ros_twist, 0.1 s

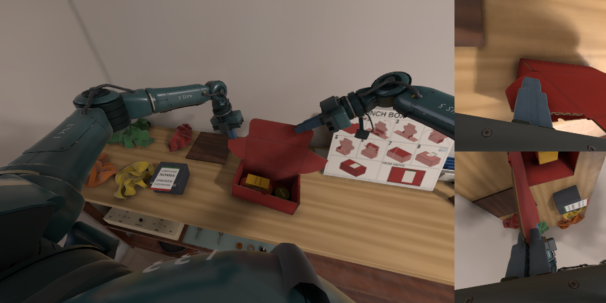R 567 -47 1079, 0 75 -67, -100 1 1, 2. L 574 166 967, 6 -34 -94, -2 -94 34, 0. Base. Head 20 42. Camera 107 28 1346, 70 26 -67, 34 -94 0

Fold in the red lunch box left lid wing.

right_twist: {linear: {x: 0.000, y: 0.000, z: 0.000}, angular: {x: 0.00, y: 0.00, z: 0.00}}
right_gripper: {position: 0.000}
left_twist: {linear: {x: -0.109, y: -0.028, z: -0.002}, angular: {x: 0.08, y: -0.85, z: 0.01}}
left_gripper: {position: 0.000}
cmd_vel: {linear: {x: 0.000, y: 0.000}, angular: {z: 0.00}}
head: {pan: 0.00, tilt: 0.00}
